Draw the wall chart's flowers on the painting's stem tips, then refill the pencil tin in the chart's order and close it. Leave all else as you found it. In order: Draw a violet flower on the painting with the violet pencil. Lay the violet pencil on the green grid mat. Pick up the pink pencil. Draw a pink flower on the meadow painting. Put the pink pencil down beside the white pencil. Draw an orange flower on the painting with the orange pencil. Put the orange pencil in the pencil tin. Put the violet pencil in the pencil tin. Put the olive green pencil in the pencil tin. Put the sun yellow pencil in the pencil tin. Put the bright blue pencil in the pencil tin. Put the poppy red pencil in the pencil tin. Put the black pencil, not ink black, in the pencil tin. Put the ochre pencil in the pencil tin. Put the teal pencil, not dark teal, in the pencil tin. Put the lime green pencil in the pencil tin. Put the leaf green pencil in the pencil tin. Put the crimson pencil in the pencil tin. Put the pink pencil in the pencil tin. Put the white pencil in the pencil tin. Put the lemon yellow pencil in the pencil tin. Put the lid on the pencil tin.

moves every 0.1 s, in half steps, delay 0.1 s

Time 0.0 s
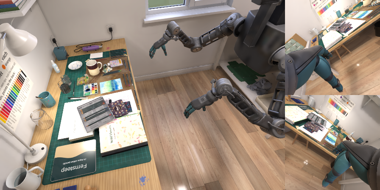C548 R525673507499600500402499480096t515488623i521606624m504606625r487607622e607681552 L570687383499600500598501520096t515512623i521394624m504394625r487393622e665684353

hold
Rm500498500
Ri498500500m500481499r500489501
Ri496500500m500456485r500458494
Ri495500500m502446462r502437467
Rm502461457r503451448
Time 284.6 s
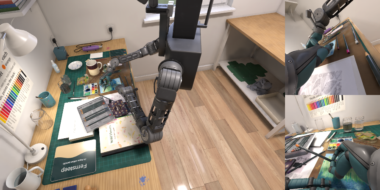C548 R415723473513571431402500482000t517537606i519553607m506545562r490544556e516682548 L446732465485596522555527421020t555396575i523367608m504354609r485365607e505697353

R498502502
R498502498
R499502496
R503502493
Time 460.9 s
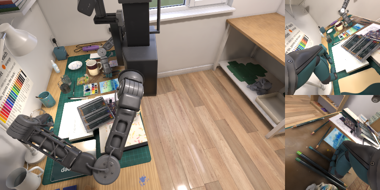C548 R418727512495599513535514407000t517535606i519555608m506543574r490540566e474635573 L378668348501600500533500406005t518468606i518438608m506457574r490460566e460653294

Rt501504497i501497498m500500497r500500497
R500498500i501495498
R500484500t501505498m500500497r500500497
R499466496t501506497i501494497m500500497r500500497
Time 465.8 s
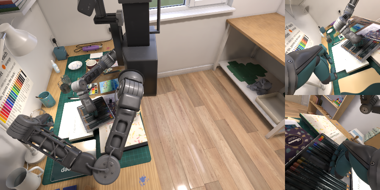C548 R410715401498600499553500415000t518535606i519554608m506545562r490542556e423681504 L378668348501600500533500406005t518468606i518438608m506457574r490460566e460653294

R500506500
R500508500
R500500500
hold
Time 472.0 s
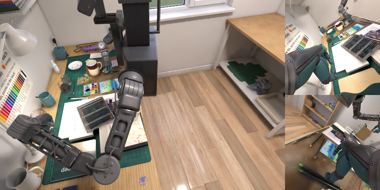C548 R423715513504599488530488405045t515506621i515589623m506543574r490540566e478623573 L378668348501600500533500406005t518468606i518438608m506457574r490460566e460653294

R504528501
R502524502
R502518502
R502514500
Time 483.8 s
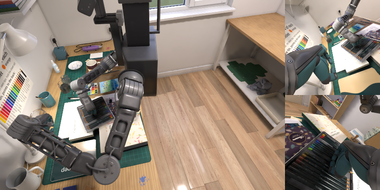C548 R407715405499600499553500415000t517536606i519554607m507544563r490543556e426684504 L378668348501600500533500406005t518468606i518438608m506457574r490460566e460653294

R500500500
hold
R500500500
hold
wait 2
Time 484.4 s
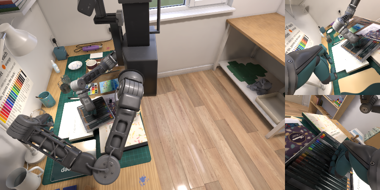C548 R407715405499600499553500415000t517536606i519554607m507544563r490543556e426684504 L378668348501600500533500406005t518468606i518438608m506457574r490460566e460653294

hold
R500498500
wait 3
Rt501502499i501497498
Rt500500499i500499500
Rt500498500i500502500
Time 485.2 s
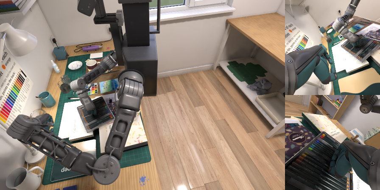C548 R407715405499600499553500415000t518536606i519555607m507544563r490543556e426684504 L378668348501600500533500406005t518468606i518438608m506457574r490460566e460653294

Rt500496501i500504500
Rt500496501i500504500
Rt500498500i499505500m500499505r500498504
Rm500499507r500499505
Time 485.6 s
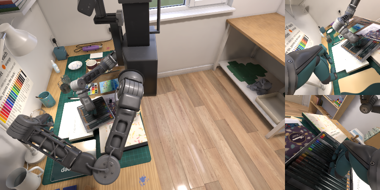C548 R407715405499600499553500415004t517532606i519559607m507544564r490543557e426684504 L378668348501600500533500406005t518468606i518438608m506457574r490460566e460653294

Ri499503501m500499507r500499505
Rm500500506r500499505
Rm500500502r500499504
Rm499500502r500499504
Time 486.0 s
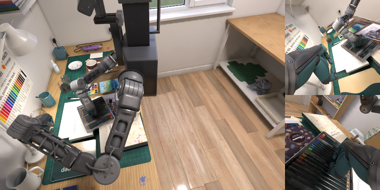C548 R407715405499600499553500415005t517532606i518562608m507543572r490541564e426684504 L378668348501600500533500406005t518468606i518438608m506457574r490460566e460653294

hold
hold
R501486506
R503472518m500501501
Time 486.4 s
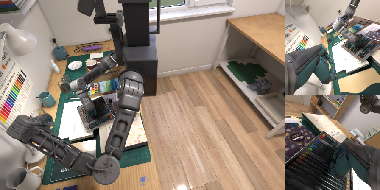C548 R407714405499600499553500415005t517532606i518562608m506543573r490541566e426684505 L378668348501600500533500406005t518468606i518438608m506457574r490460566e460653294

R505472546500502500500
R512482575500504500500
R515490599502506500500
R517494609502506500500
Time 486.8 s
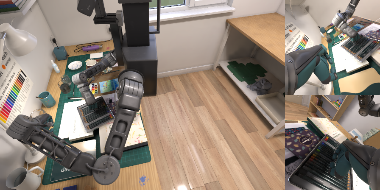C548 R410709422498600499550500414006t517532606i518563608m506544574r490541566e430683518 L378668348501600500533500406005t518468606i518438608m506457574r490460566e460653294

R517498611500506498500
R517500609500506498500
R517500609502506500500
R515500609502506500500
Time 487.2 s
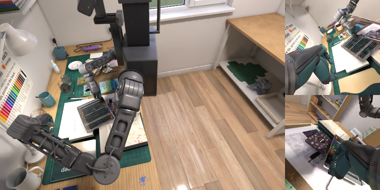C548 R413709442498600499547500412006t517532606i518563608m506544574r490541566e442679539 L378668348501600500533500406005t518468606i518438608m506457574r490460566e460653294

R515502611502506498500
R515502611502506498500
R517502611500504500500
R517502609500504500500
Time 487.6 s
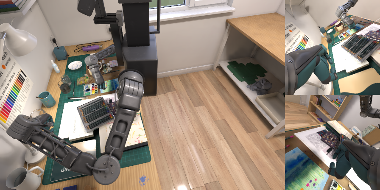C548 R416709466499600499543500410006t517532606i518563608m506544574r490541566e457667558 L378668348501600500533500406005t518468606i518438608m506457574r490460566e460653294

R515502609502506500500
R515502609502506500500
R515502611502506500500
R515502611502506500500
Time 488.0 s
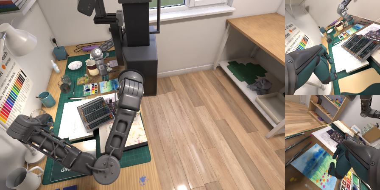C548 R420710489499600500539500408006t517532606i518563608m506544574r490541566e471646570 L378668348501600500533500406005t518468606i518438608m506457574r490460566e460653294

R515504611500506500500
R515506611500506500500
R515510611502506500500
R515514609502506500500
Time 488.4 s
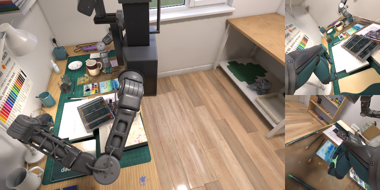C548 R424712515499600500535500406006t517532606i518563608m506544574r490541566e478619573 L378668348501600500533500406005t518468606i518438608m506457574r490460566e460653294

R514522591
R511530569500504500500
R506532538
R502530512
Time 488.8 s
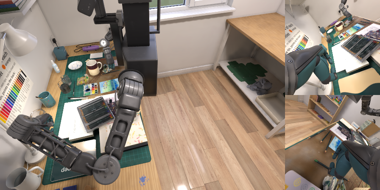C548 R425717527500600500532500405006t517532606i518563608m506544574r490541566e479613573 L378668348501600500533500406005t518468606i518438608m506457574r490460566e460653294

R500518500
hold
R500500500
hold
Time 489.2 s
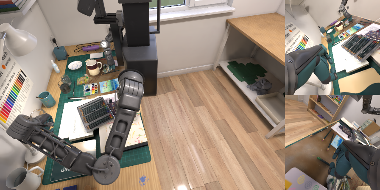C548 R425719527500600500532500405006t517532606i518563608m506544574r490541566e479615573 L378668348501600500533500406005t518468606i518438608m506457574r490460566e460653294

hold
R500504498
R500508500
R500512500
R500512498
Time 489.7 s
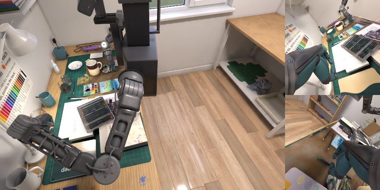C548 R425720527500600500533500405006t517532606i518563608m506544574r490541566e479616573 L378668348501600500533500406005t518468606i518438608m506457574r490460566e460653294

R500510498
R500510500502500500500
R500510500
R500510500
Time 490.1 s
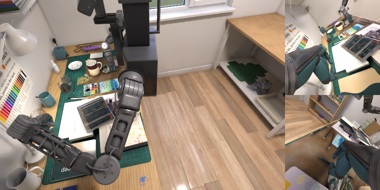C548 R425723527500600501533501405006t517532606i518563608m506544574r490541566e478618573 L378668348501600500533500406005t518468606i518438608m506457574r490460566e460653294

R500510500
R502512500
R502512500
R500512500
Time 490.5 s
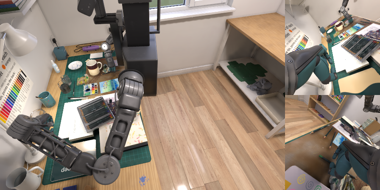C548 R426725527500600501533501405006t517532606i518563608m506544574r490541566e478620573 L378668348501600500533500406005t518468606i518438608m506457574r490460566e460653294

R500510500
R500510500
R500510500
R500512500
